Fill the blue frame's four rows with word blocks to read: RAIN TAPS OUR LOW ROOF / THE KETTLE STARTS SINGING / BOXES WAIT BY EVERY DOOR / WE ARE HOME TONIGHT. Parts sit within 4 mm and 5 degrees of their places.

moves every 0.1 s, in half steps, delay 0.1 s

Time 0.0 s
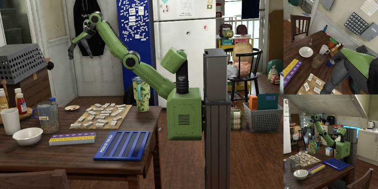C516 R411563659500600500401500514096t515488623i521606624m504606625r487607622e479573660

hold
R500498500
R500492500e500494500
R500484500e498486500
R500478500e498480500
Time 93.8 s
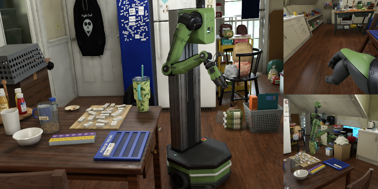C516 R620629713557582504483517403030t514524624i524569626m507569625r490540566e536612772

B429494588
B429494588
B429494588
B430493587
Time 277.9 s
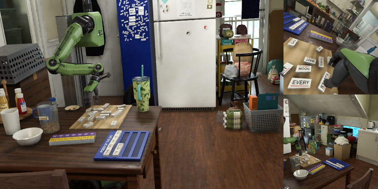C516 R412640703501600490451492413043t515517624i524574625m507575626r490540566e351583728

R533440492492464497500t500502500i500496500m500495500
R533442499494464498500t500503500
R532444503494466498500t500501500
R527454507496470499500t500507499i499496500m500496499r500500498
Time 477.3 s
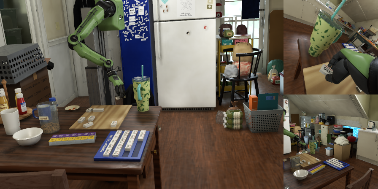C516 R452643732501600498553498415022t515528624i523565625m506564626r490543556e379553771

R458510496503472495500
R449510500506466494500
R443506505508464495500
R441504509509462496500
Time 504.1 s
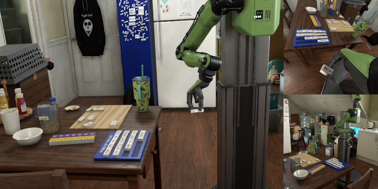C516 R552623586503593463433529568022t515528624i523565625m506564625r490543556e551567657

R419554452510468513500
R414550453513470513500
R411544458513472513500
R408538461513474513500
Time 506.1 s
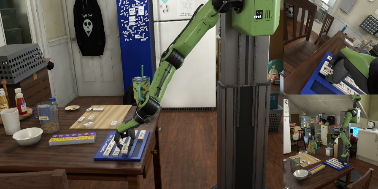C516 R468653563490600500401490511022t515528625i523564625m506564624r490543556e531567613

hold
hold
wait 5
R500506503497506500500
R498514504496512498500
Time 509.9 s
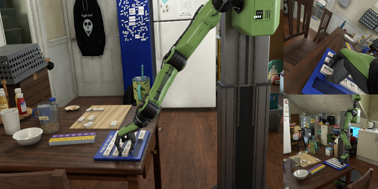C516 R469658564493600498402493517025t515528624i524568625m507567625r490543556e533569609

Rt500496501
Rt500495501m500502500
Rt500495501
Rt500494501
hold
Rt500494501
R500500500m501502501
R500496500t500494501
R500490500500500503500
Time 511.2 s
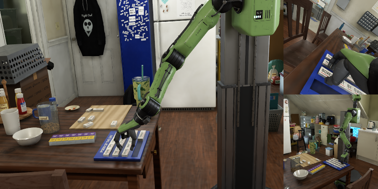C516 R469653564490599499402490517034t515521625i524569625m507570625r490542558e531567613

R530448496496502508500r500499505
R560454496494506505500r500499505
R587468497492508499500t500501500r500499504
R602482501491510495500
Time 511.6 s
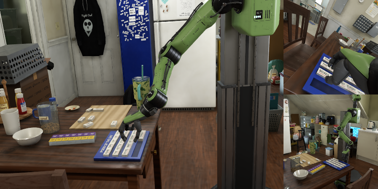C516 R477643563485599496403486520031t515524624i524569625m506570625r490541564e528563622

R609490506488510491500
R607490510487512490500
R606488515489512489500
R606484518489512489500
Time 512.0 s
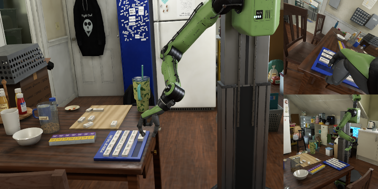C516 R498640565490599489404493528030t515524624i524569625m506569625r490540566e530564630

R604480522489514489500
R604476525489516489500
R601470528490516487500
R598466530489516486500
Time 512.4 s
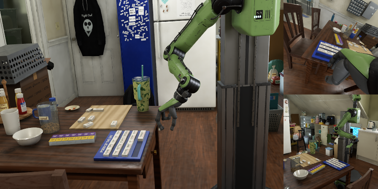C516 R519635570496598482408504538030t515524624i524569625m506569625r490540566e535565638

R594462535489518486500
R589456539489520486500
R586452541490522487500
R581448541490522487500
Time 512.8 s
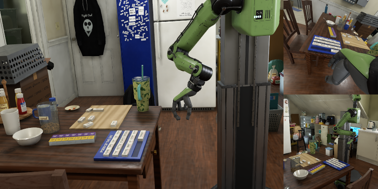C516 R538626577502596474414515549030t515524624i524569625m506569625r490540566e540566647

R566454535491518489500
R547464527494514492500
R527480515498508494500
hold
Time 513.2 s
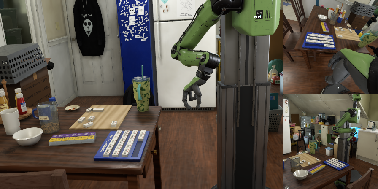C516 R550617584505595468422524558030t515524624i524569625m506569625r490540566e546565654

R503500500
hold
hold
B494500500
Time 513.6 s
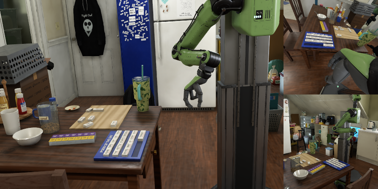C516 R551617584506595468423524558030t515524624i524569625m506569625r490540566e547566654

B484500501
B472500501
B461500502
B451500502
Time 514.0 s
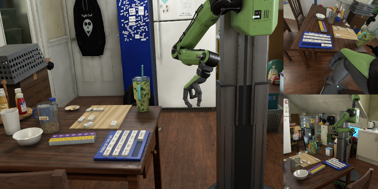C516 R551617591506595468422524558030t515524624i524569625m506569625r490540566e547566660

B443500503
B437500503
B433500504
B430500504
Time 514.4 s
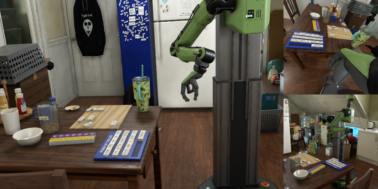C516 R551617614506595468422524558030t515524624i524569625m506569625r490540566e547566681

B430500504
B431500503
B436500503
B441500503
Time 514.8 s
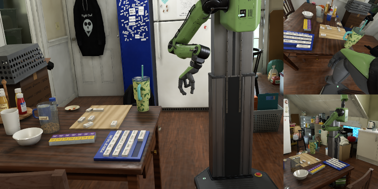C516 R551617646506595468422524557030t515524624i524569625m506569625r490540566e546566716

B449500503
B458500502
B468500501
B480500501
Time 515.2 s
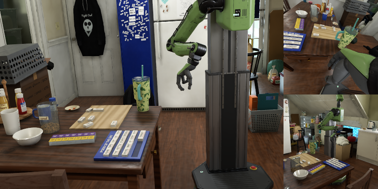C516 R551617662506594468421524556030t515524624i524569625m506569625r490540566e546566730

B491500501
B495500503
B491500508
B483499517
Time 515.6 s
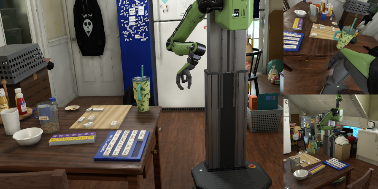C516 R551617665507595468421524556030t515524624i524569625m506569625r490540566e545566736

B475499525
B467499532
B460498538
R499500498 B454498546
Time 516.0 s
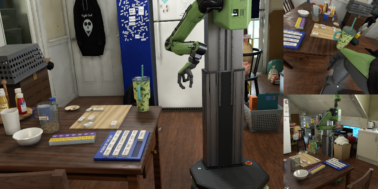C516 R554617671509595469417524550030t515524624i524569625m506569625r490540566e544566739

B449497551
B444497555
B438496561
B434496565
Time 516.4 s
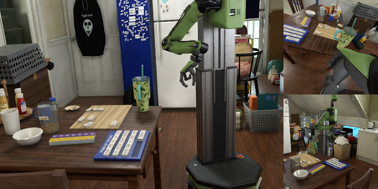C516 R561617683514595471409524535030t515524624i524569625m506569625r490540566e537566749

B431495569
R500500500 B428495571
B425495573
B424495574
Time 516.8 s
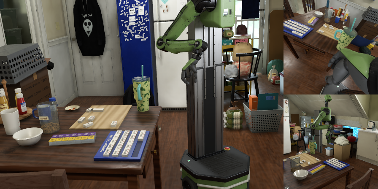C516 R565617698520595474404524515030t515524624i524569625m506569625r490540566e528566759

B423494576
B423494576
B424494574
B426495572
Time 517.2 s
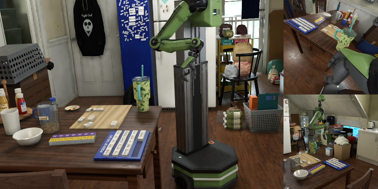C516 R566617714524595479403524497030t515524624i524569625m506569625r490540566e520566765

B429495570
B432495567
B435495565
B439496559
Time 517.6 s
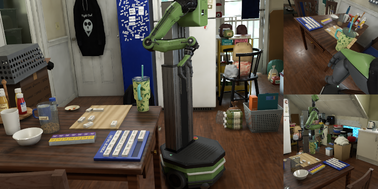C516 R563617730528595484406524477030t515524624i524569625m506569625r490540566e508566771

B444496554
B450497548
R500500500 B456497542
B462498534
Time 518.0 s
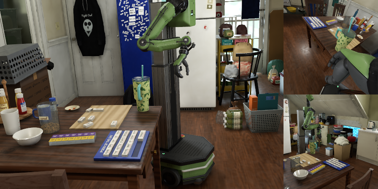C516 R559617742530595489411524463030t515524624i524569625m506569625r490540566e498566774

B469498528
B477499519
B484499512
R501500498 B492499506
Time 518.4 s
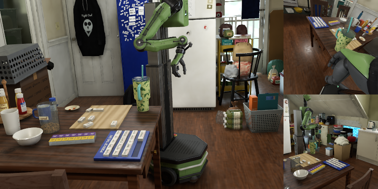C516 R556617748531595491414524455030t515524624i524569625m506569625r490540566e491566775

hold
hold
hold
hold
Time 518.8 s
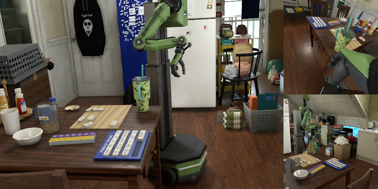C516 R555617748531595491414524455030t515524624i524569625m506569625r490540566e490566775

hold
hold
hold
hold
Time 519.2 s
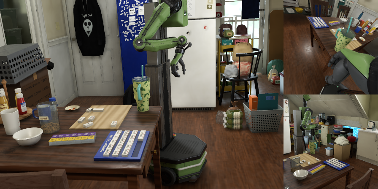C516 R556617748531595491414524455030t515524624i524569625m506569625r490540566e490566775

B497500498
B487500492
B472500482
B458501469
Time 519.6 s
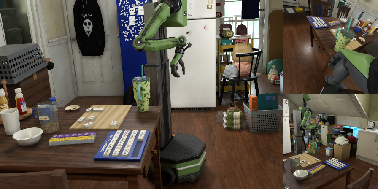C516 R554617749531595492414524455030t515524624i524569625m506569625r490540566e489566775

R488498505 B447503457
B440504454
B436504454
B436504457
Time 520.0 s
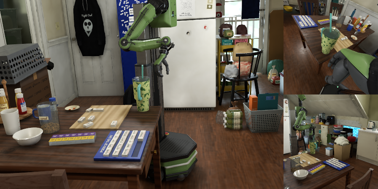C516 R524617759530595488410524463030t515524624i524569625m506569625r490540566e466566789

B440504460
B447504465
B458503474
B472502484
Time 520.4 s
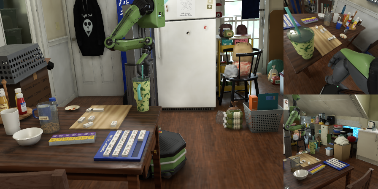C516 R494617774529594485407524473030t515524624i524569625m506569625r490540566e439566810

R507500496 B487502495
hold
hold
hold
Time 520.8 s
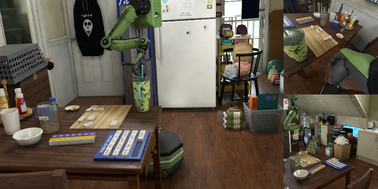C516 R489617777529595485406524475030t515524624i524569625m506569625r490540566e431566817

hold
hold
hold
hold
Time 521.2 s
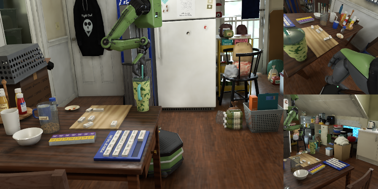C516 R489617777529595485406524475030t515524624i524569625m506569625r490540566e431566817

R494518484498494501500t500499500i500502500m500501500 B500500500
R481536469495486503500
R467556451493476502500i500501500
R458564438493472502500
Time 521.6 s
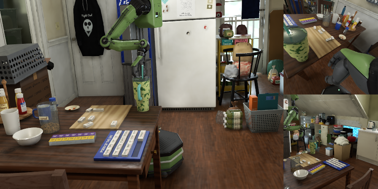C516 R487622772528595485408523468032t515523624i524571625m506570625r490540566e430564815

R449566432493468504500
R445562431495468505500
R438558433495468505500
R432552434497466505500
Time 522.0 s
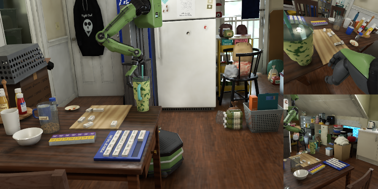C516 R476635759529595487417518448032t515523624i524571625m506570625r490540566e423555806

R426542432497464505500
R424534430497464505500
R422526431499466506500
R420520431501466506500
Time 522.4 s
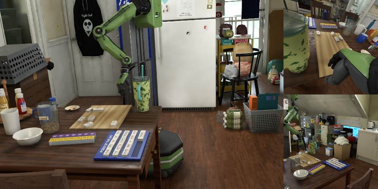C516 R461644745528596492432514428032t515523624i524571625m506570625r490540566e420545796

R418510432500464508500
R416504432500464508500
R415496434502464511500
R414490438502464511500
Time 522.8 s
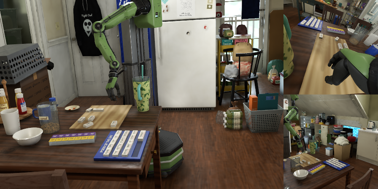C516 R441646730523597500454511412032t515523624i524571625m506570625r490540566e420535786

R413484442501466513500
R412484448499468514500
R410494466497470520500
R411510484496474524500
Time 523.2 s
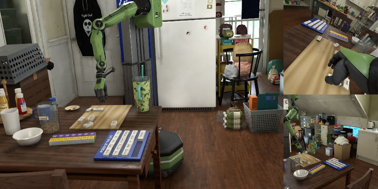C516 R425643720514599504473508404032t515523624i524571625m506570625r490540566e421533782

R436528509497486522500
R466536522498496516500
R489528520
hold
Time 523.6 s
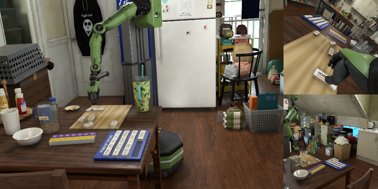C516 R413649722500600503481503402032t515523624i524571625m506570625r490540566e422540787

hold
hold
R509516498498500500500
R515532498496500501500
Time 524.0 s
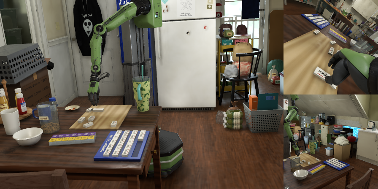C516 R413649723500600503481503402032t515523624i524571625m506570625r490540566e422542788

R515538499496502501500
R506532499
R502526500498500500500
R500520500
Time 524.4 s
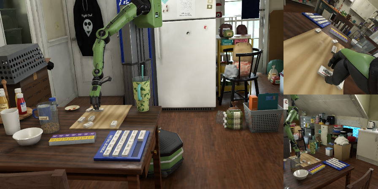C516 R415657722499600500480500402032t515523624i524571625m506570625r490540566e426550790

R500514500498500500500
R500510500
hold
hold
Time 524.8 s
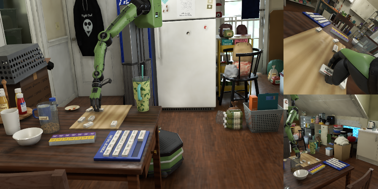C516 R415659722500600499480499402032t515523624i524571625m506570625r490540566e429554791

hold
Rt500505500i500496500m500495500
hold
Ri500496500m500495500
Rt500504500i500496500m500494500
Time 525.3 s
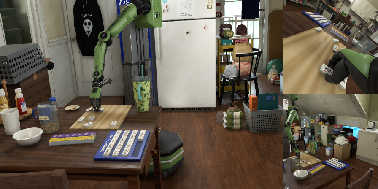C516 R415659722500600499480499402025t515527624i524567625m506566626r490540566e429555791

Rt500499500i500496500m500499500
Rt500501500i499500500m500498499
Rt500507498i499499499m500497498r500500499
Rt501513497i499497499m500495498r500500497
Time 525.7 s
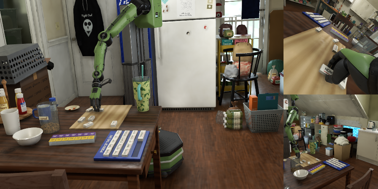C516 R415659722500600499480499402024t515526625i523565625m506565626r490540566e429555791

Rt501514497i500494499m500494498
Rt501513497r500500497
R500498500i499493498m499493497r500500497
R500492500
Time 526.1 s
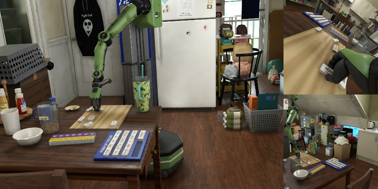C516 R415659722500600499480499402022t515528624i524565625m507565625r490540562e429555791

R500484500502500500500i499494498r500500497
R500474500
R500462500504500501500m500493498r500501497
R500450500504500501500
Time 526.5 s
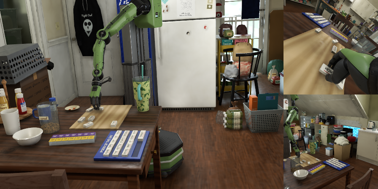C516 R415656722500600500480500402022t515528624i523565625m506564625r490540559e427551790

R497440495506500499500
R496430483505504495500r500501499
R487430476507508489500
R480440483511510480500
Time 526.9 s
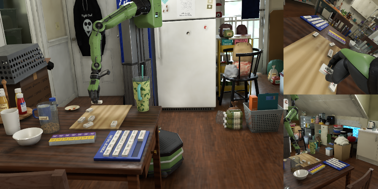C516 R414643720501600504479504402022t515528624i523565625m506564626r490542557e421536785

R467454492512510474500
R457460498511512472500
R454468503508512475500
R461474507505510479500
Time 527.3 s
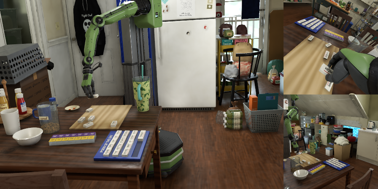C516 R408634718519597512473517405022t515528624i523565625m506564626r490542556e421526778

R476484506503506486500
R489492503
hold
hold
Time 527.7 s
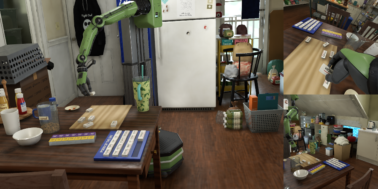C516 R404631719528595513471521407022t515528624i523565625m506564626r490542556e420527779

B501500501
B509500506
B524500515
B540501524
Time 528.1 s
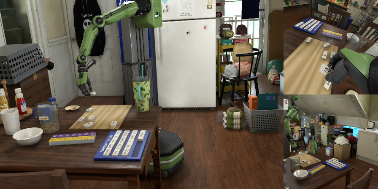C516 R406631718528595513472521406022t515528624i523565625m506564626r490542556e422527778

R512500493 B551501530
B554501532
B549501529
B536501523
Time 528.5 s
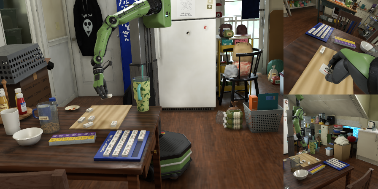C516 R437631697526595516480521404022t515528624i523565625m506564626r490542556e444527761

B519500511
B508500500
Rt500513497r500501499 B508500494
B516500489
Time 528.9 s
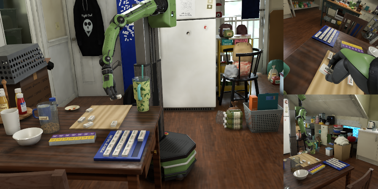C516 R447631692526595516482521404022t515528624i523565625m506564626r490543556e457527753

B527500484
B536499479
R505498498 B544499474
B551499469
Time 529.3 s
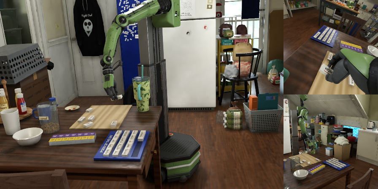C516 R451631689526595515477521405022t515528625i523565625m506564626r490543555e463527750

R495500503 B557498466
B563498462
B567497460
B571497459
